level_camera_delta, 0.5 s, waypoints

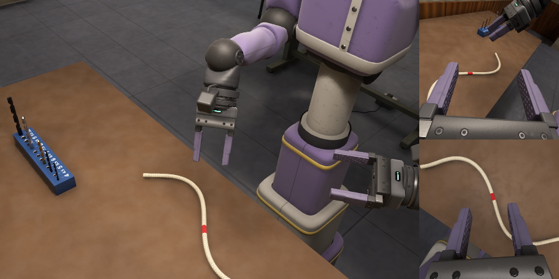R 31 499 535, -8 81 -57, -99 0 14, 41. L 234 456 459, -96 7 26, 25 -18 95, 68. Camera 1533, 4 65 76, 100 -6 0

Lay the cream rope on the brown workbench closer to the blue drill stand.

R500573500 L500574501500500500500
